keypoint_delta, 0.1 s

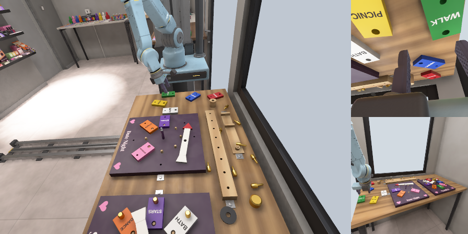R -97 428 771, 31 95 -6, 17 1 99, 54. Base. Camera 471, -6 62 78, 99 10 0

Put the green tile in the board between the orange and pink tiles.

R498520517523497514498496516
